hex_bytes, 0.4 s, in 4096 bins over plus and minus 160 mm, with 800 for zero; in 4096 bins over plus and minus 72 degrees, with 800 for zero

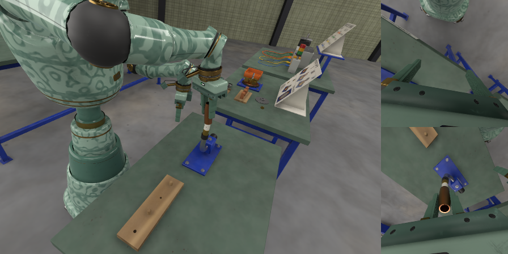R 105 316 535, 17 98 2, -57 9 82, 26. L 17 481 780, 0 100 0, 11 0 99, 110. Base. Camera 1376, 8 58 81, 99 -14 0

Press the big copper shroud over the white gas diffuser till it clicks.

7DC7EB8267D58607FCFFF800800800800800800000800800800
